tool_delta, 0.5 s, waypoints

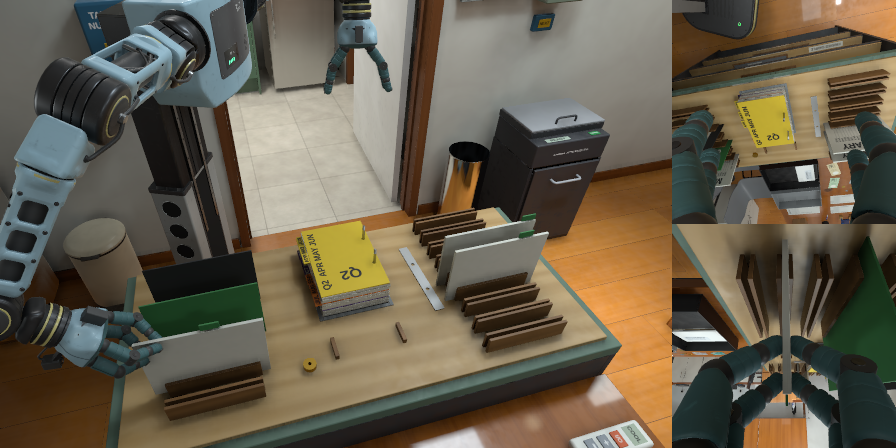R -317 618 411, 68 71 18, -26 0 97, 0, tips 19 -5 129, 19 9 130, -19 9 130, -19 -6 130. L 41 395 936, 1 97 -23, 100 0 6, 112, tips 19 66 131, 19 -66 131, -19 -66 131, -19 66 131. Base. Camera 768, -1 65 76, 100 2 0

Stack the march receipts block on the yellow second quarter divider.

R407501461504486513501t500527480i500458464m500457463r500539463 L500500500 B500500500
